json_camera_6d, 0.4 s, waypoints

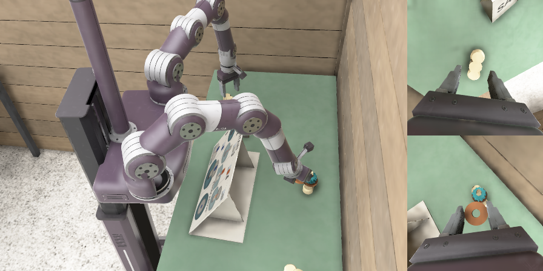R 343 134 1455, 43 22 88, 78 41 -48, 51. L 120 -203 1875, 10 70 71, -86 42 -30, 62. Base. Camera 1287, -8 -69 -72
{"right": {"position": [0.343, 0.134, 1.455], "rotation": [0.463, -0.886, -0.003, 0.777, 0.408, -0.479], "gripper": 0.051}, "left": {"position": [0.120, -0.203, 1.875], "rotation": [0.510, 0.580, -0.635, -0.855, 0.424, -0.298], "gripper": 0.062}, "base": [0.000, 0.000, 0.000]}

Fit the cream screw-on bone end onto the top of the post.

{"right": {"position": [0.365, 0.123, 1.466], "rotation": [0.464, -0.886, -0.003, 0.777, 0.409, -0.478], "gripper": 0.041}, "left": {"position": [0.121, -0.189, 1.888], "rotation": [0.503, 0.593, -0.628, -0.860, 0.415, -0.297], "gripper": 0.062}, "base": [0.000, 0.000, 0.000]}
